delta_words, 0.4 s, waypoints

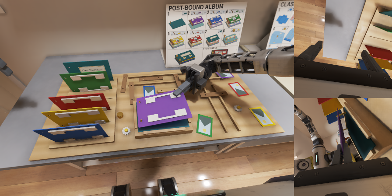R 111 359 300, -76 17 -63, 20 98 3, 5. L -483 249 292, 0 100 0, 99 0 11, 110. Base. Head -7 52. Camera 464, 0 79 62, 100 0 0

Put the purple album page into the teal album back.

R down 24 tipnear 1 open 15 L right 0 tipaway 1 tipright 1 B500500500
